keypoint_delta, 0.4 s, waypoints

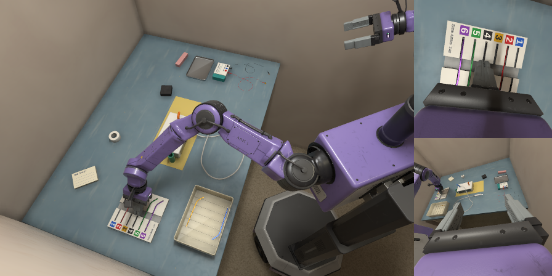R 440 659 748, -88 43 18, 25 11 96, 94. L -316 1062 277, -16 88 -45, -94 0 33, 2. Base. Camera 1894, -4 87 49, 100 5 0

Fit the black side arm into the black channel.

R500500500 L500507500504500499495500502
